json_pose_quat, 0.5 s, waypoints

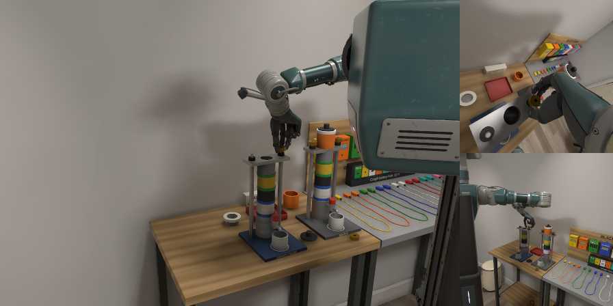R 258 -470 301, -1 1 -100, -32 -95 -1, 32, tips 15 23 124, 23 71 126, 6 71 125, -10 40 66, -21 39 59. Base. Camera 169 578 595, 22 -93 -29, -97 -23 -1
{"arm": {"position": [0.258, -0.470, 0.301], "rotation": [0.003, -0.987, 0.161, 0.003], "gripper": 0.032, "thumb": [0.015, 0.023, 0.124], "index": [0.023, 0.071, 0.126], "middle": [0.006, 0.071, 0.125], "ring": [-0.010, 0.040, 0.066], "little": [-0.021, 0.039, 0.059]}, "base": [0.000, 0.000, 0.000]}

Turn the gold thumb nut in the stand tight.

{"arm": {"position": [0.258, -0.468, 0.300], "rotation": [0.009, -0.917, -0.400, 0.005], "index": [0.023, 0.071, 0.125]}}
